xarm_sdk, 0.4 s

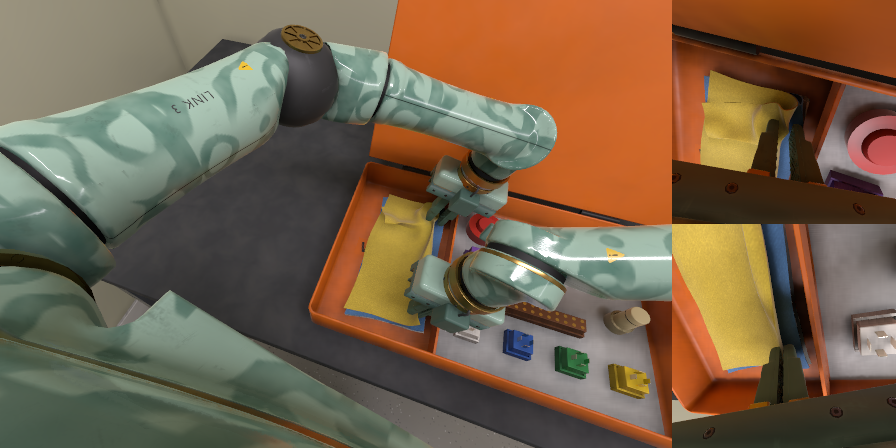R 337 -5 42, -3 27 -96, 15 -95 -27, 2. L 521 24 33, -4 22 -98, 15 -96 -22, 13. Base. Head 29 57. Camera 146 33 514, 47 26 -84, 48 -88 0
right.set_servo_cartesian([337.3, -5.1, 42.1, -164.2, -0.5, 8.7])
right.set_gripper_position(17)
left.set_servo_cartesian([521.4, 23.8, 33.0, -167.2, 0.5, 8.8])
left.set_gripper_position(102)
base.move(0.0, 0.0, 0.0)
head.move(28.6, 57.3)

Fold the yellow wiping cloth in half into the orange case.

right.set_servo_cartesian([337.0, -5.6, 41.8, -164.1, -0.5, 8.7])
right.set_gripper_position(110)
left.set_servo_cartesian([521.1, 23.9, 33.1, -167.2, 0.4, 8.7])
base.move(0.0, 0.1, 0.0)
head.move(28.5, 57.3)
